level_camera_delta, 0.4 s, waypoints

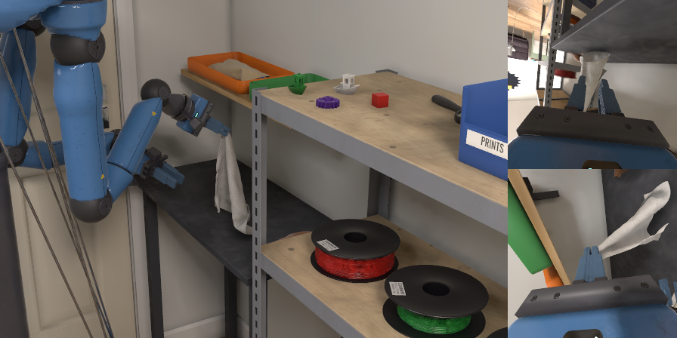R -83 598 1830, 72 56 42, -48 83 -28, 1. L -225 785 1932, 81 38 -45, 49 0 87, 26. Base. Camera 899, 0 36 93, 100 0 0

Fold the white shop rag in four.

R500461500500500500499 L500462500 B500500500
